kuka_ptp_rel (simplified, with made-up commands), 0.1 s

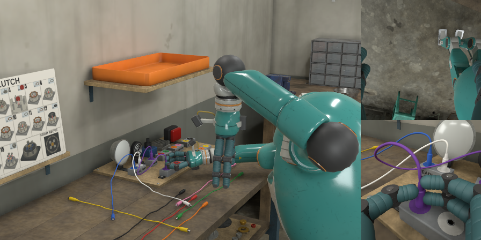R joints 16 50 -9 102 -141 5 -88, 586 -326 64, 94 32 -12, 33 -94 11, 3, tips 0 -11 130, 12 8 130, -12 9 132. L joints 114 126 -59 134 -50 107 -48, 233 370 326, 0 0 -100, 0 -100 0, 126, tips 0 75 145, 12 -74 147, -12 -74 147. Torso joints 444. Base. Camera 58 1482 752, 24 -93 -26, -97 -25 0

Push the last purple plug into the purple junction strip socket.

R: PTP_REL {A1 -0.17, A2 0.03, A3 -0.04, A4 -0.01, A5 0.01, A6 -0.20, A7 -0.03}
R: GRIP(0.9)
R: SET_thumb({thumb_x 0.0, thumb_y -12.0, thumb_z 5.0})
R: SET_index({index_x 0.0, index_y 11.0, index_z 3.0})
R: SET_middle({middle_x 0.0, middle_y 12.0, middle_z 3.0})
